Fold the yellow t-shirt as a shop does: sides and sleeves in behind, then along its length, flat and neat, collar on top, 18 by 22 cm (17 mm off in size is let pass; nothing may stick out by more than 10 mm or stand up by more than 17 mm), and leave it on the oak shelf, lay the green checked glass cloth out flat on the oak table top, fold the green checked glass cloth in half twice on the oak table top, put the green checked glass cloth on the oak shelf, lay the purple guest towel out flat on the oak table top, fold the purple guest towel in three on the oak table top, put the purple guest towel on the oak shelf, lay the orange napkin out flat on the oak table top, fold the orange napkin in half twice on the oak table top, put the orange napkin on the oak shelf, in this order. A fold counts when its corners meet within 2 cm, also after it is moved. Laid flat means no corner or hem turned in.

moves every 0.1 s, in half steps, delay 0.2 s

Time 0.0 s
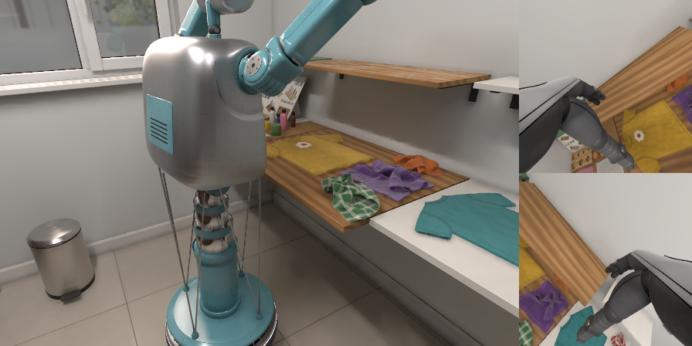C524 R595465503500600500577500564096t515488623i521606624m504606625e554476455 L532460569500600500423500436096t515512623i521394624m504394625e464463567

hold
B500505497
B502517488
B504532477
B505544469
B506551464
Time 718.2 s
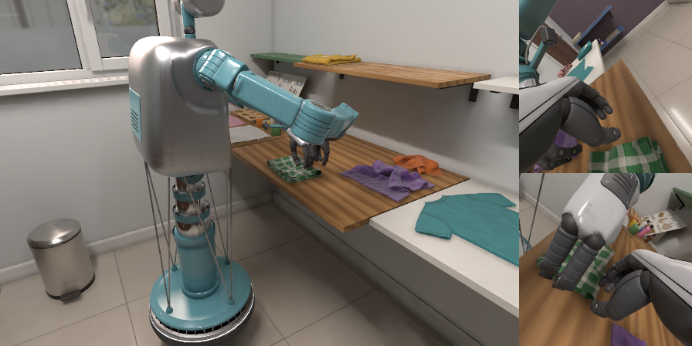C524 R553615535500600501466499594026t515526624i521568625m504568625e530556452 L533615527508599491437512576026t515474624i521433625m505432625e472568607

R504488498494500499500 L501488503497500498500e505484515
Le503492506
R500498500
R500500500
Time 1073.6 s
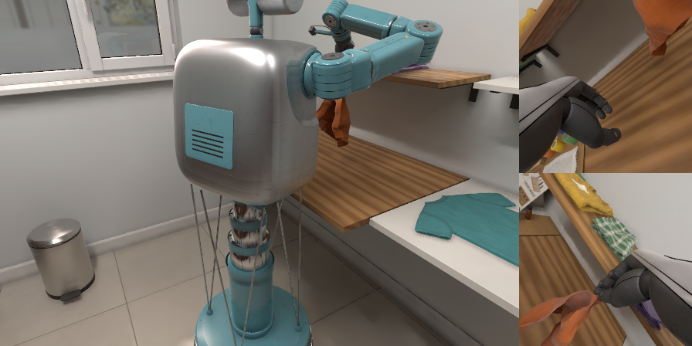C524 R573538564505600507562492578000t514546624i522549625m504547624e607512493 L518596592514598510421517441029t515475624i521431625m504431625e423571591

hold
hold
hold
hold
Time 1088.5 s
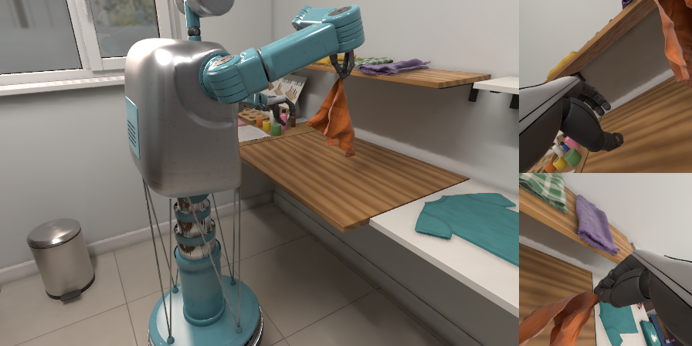C524 R569540543519598501598481504000t514546624i522550626m504547624e549503470 L524586578549584523440552439044t515483624i521423625m504423625e440588601

R508502502 L506498494479496484500
R508502502498504499500 L506498494479494484500
R509500501498506499500 L506498494479494484500e486508492
R506500501500506500500e495488504 L505498496479494481500e485506494
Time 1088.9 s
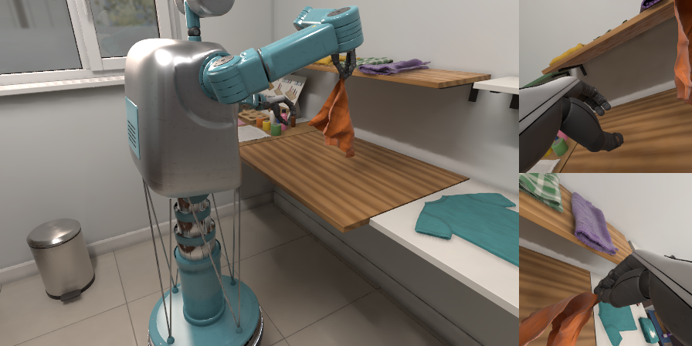C524 R570540544519598500598481501000t514546624i522550626m504547624e548503471 L526585576559580512448548429044t515483624i521423625m504423625e437590599

R506500501500506500500e493484505 L503500495478494483500
R506500501501506498500e493486505 L504500493479496484500
R508500502501504498500e495492504 L506498494479496484500
R509500501500504500500 L506498494478494483500
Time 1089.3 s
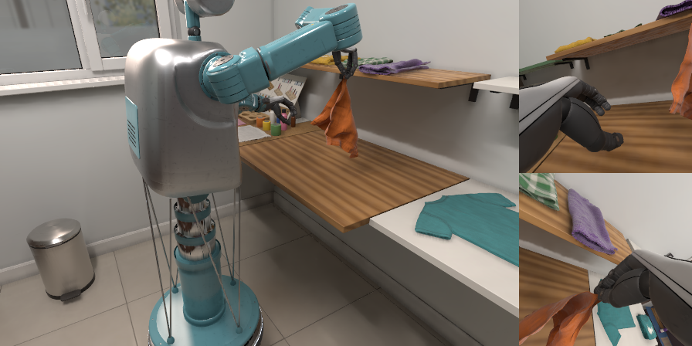C524 R572540544519598499598481497000t514546624i522550626m504547624e547501473 L527585575568573502458542420044t515483624i521423625m504423625e434592597

R508500502500506500500 L506498494478494483500
R506502501500506500500 L506500494480496482500
R508502502500506500500 L505500496479496484500
R508500502 L506500494479494484500
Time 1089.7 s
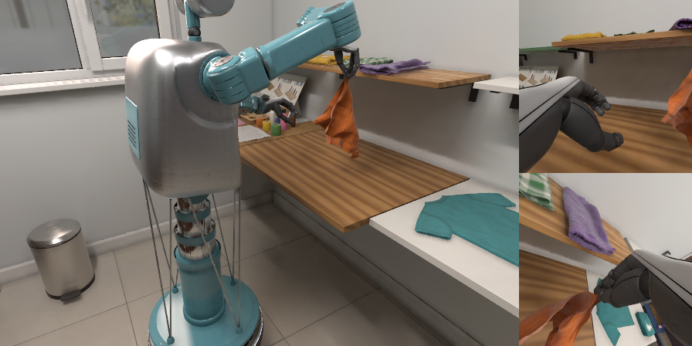C524 R574540544520598498598480493000t514546624i522550626m504547624e547500474 L529584573577563494466533412044t515483624i521423625m504423625e431595594

R508500502501504498500 L506500494478494483500
R509500501501506498500 L506500494478494483500e487506486
R506502501498506499500 L506500494479496484500e489506487
R506500501498506499500 L505500491479496484500e489508482
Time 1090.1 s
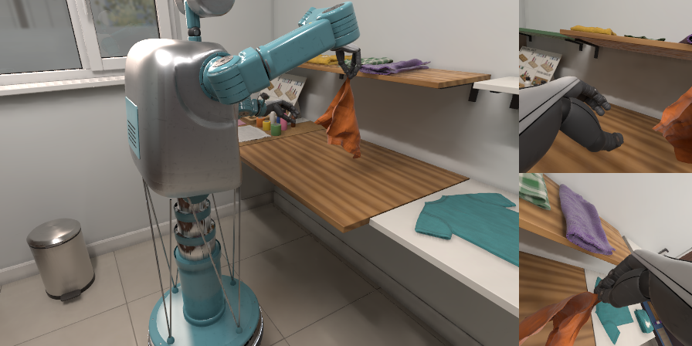C524 R575540545520598498597480490000t514546624i522550626m504547624e546501475 L530584571585552488473523407044t515483624i521423625m504423625e428597590

R508500502 L505500491478494483500e491510479
R508500502501504498500 L506500494479494484500
R506502501500506500500 L506500494481496485500
R506500501 L505500496483496486500
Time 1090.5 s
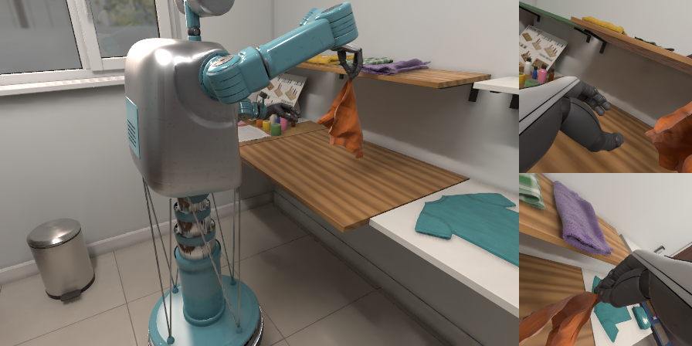C524 R577540545520598497597479486000t514546624i522550626m504547624e546501477 L532583570591538484478511403044t515483624i521423625m504423625e426599586

R504500500500502500500 L505500496487496490500
R503500499501502498500 L502500497494498494500
hold
hold
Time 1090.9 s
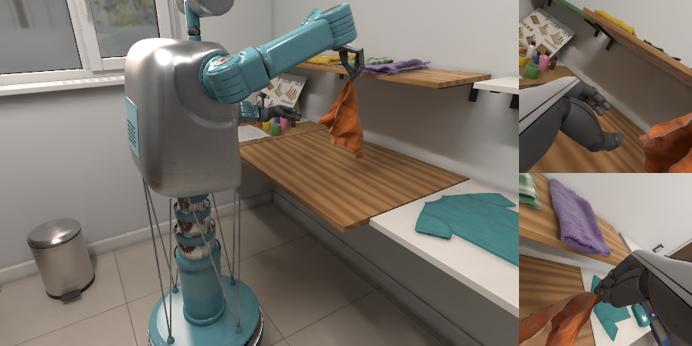C524 R578541545520598496596479483000t514546624i522550626m504547624e546501478 L533583569595527483482501402044t515483624i521423625m504423625e425600582

hold
hold
hold
hold
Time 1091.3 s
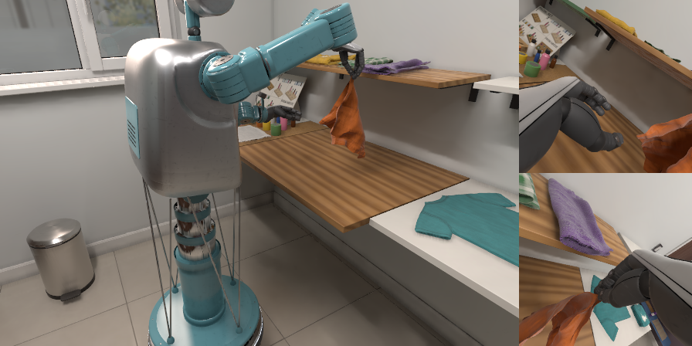C524 R578541545521598496596479483000t514546624i522550626m504547624e546501478 L533583568595526483482500402044t515483624i521423625m504423625e424601582

hold
hold
hold
L505500499500502500500
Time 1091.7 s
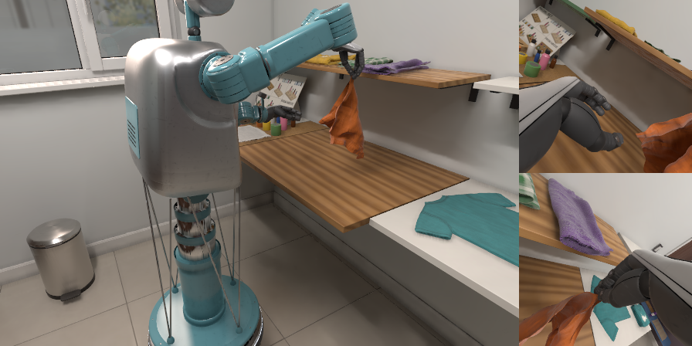C524 R578541545521598496596479483000t514546624i522550626m504547624e546501478 L533583568595526483482500402044t515483624i521423625m504423625e424601582

L513500498
L522502494500504500500
L527504493500508500500
L532504493500508500500
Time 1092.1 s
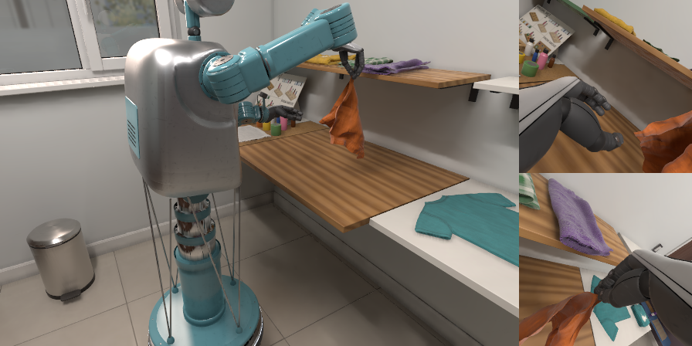C524 R578541545521598496596479483000t514546624i522550626m504547624e546501478 L535583568595526482481500402044t515483624i521423625m504423625e425600582

L532504493500508500500
L530504492500508500500e525494510
L530504492500508500500
L533504491
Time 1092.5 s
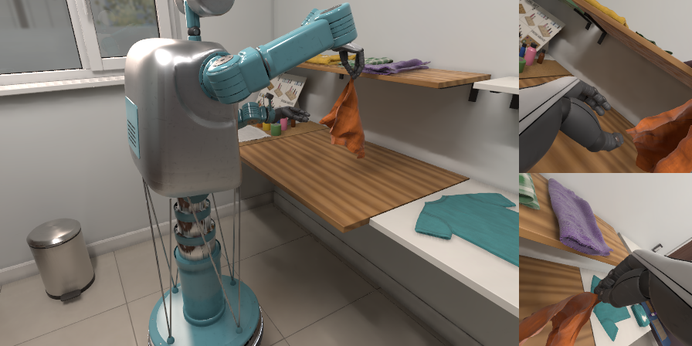C524 R578541545521598496596479483000t514546624i522550626m504547624e546501478 L541583566594526476475500403044t515483624i521423625m504423625e430600582

L531504490500502500500
R500500500 L529504489500502500500
L528506491
L530506492
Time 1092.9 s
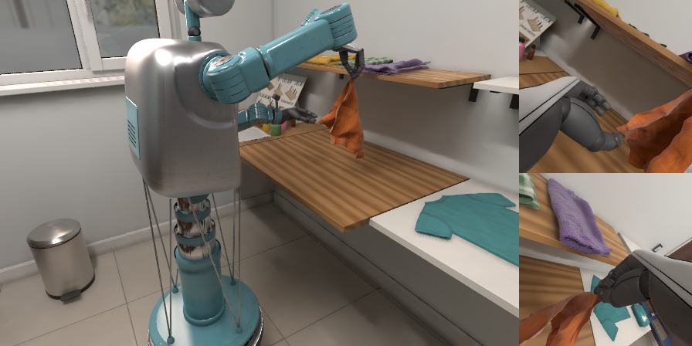C524 R578541545521598496596479483000t514546624i522550626m504547624e546501478 L548584564593526473472500404044t515483624i521423625m504423625e435599582

L530504492
L525504493
L516504496
hold
